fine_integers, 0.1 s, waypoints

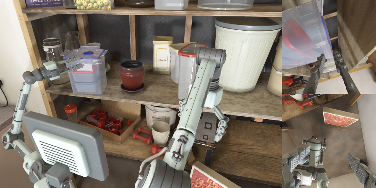R 466 -216 170, 0 0 -100, 0 -100 0, 116. L 436 524 219, 99 -11 8, -9 -7 99, 27. Camera -10 -456 591, 59 64 -49, 72 -69 -2
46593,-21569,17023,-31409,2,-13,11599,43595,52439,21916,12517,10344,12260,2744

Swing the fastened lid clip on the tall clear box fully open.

46660,-21530,17077,-31416,1,-2,11600,43697,52490,21681,12467,10156,12578,1564
